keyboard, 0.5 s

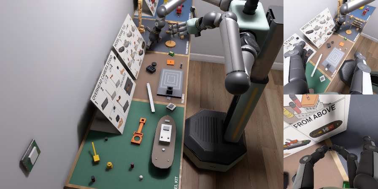R 74 1139 1637, -28 95 15, 52 1 86, 9, tips 0 -16 145, 23 88 140, 0 11 147, -23 91 139. L 234 727 1193, -37 64 67, 91 11 40, 126, tips 0 76 145, 23 -74 147, 0 -74 147, -23 -74 147. Base. Camera 1188, 1 72 70, 100 -1 0

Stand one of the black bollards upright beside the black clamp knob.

R> d9 r1 s48 k19 e21 l17 x9 index 0 -1 1 middle 0 1 0 ring 0 -1 0
